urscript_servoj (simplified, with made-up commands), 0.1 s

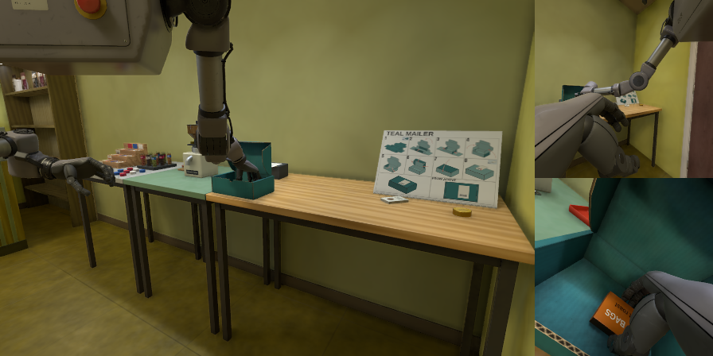R joints 25 -2 55 -32 -55 55, 604 -318 806, 0 0 -100, 74 -67 0, 49, tips 15 13 124, 23 77 126, 5 77 126, -13 77 122, -33 73 109. L joints -22 25 120 100 -84 -40, 213 121 933, -47 -64 -61, -48 76 -44, 48, tips 15 -16 124, 23 -79 125, 5 -78 125, -14 -79 122, -35 -79 109. Torso joints 692. Base. Camera -601 -261 1110, 97 -12 -21, -13 -99 -2
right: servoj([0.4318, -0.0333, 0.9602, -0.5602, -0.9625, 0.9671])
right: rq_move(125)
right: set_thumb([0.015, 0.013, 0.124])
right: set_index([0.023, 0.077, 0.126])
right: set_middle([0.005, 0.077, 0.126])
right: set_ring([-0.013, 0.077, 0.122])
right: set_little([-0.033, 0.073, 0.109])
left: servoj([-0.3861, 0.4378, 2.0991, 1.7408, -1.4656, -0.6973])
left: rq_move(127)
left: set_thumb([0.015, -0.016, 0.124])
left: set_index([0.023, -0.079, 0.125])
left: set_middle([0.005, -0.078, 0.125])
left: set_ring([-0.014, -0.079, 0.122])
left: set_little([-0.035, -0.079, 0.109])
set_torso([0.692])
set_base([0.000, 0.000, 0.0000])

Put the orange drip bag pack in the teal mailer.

right: servoj([0.4359, -0.0321, 0.9284, -0.5706, -0.9366, 0.9868])
right: rq_move(165)
right: set_thumb([0.016, 0.027, 0.122])
right: set_index([0.023, 0.071, 0.125])
right: set_middle([0.005, 0.074, 0.125])
right: set_ring([-0.013, 0.074, 0.122])
right: set_little([-0.034, 0.072, 0.109])
left: set_thumb([0.015, -0.015, 0.124])
left: set_middle([0.005, -0.079, 0.125])
